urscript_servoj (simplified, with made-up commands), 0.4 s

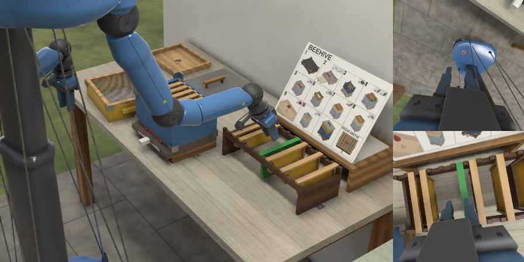R joints 19 17 74 2 -63 -4, 616 -389 177, 45 -12 -88, -27 -96 0, 27. L joints 4 -36 139 0 -102 -4, 216 227 237, 0 1 -100, 0 -100 -1, 32. Torso joints 818. Base. Camera -972 -1356 1381, 65 53 -54, 64 -77 1
right: servoj([0.3241, 0.2940, 1.2969, 0.0305, -1.1055, -0.0619])
right: rq_move(182)
left: servoj([0.0714, -0.6273, 2.4209, -0.0064, -1.7882, -0.0740])
left: rq_move(169)
set_torso([0.818])
set_base([0.000, 0.000, 0.0000])

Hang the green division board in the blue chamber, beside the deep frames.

right: servoj([0.3560, 0.3263, 1.2406, 0.0442, -1.0807, -0.0974])
set_base([0.000, 0.000, 0.0001])
